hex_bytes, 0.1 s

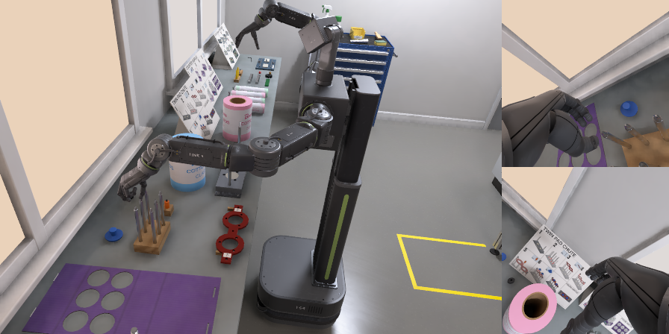R 9 464 1763, 0 100 0, -99 0 12, 81, tips 13 -10 103, 18 89 104, 3 90 105, -11 90 102, -24 88 86. L -322 709 891, 0 100 0, 97 0 23, 22, tips 13 -22 104, 20 -57 105, 5 -56 105, -8 -34 55, -18 -33 50. Base. Camera 1735, 3 55 84, 100 -5 0

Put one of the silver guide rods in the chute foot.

8008008008008008000008008008008008008008008008008008008008008008008097F9819800800800B6D800800800800800800800800800800800800800800800800800800
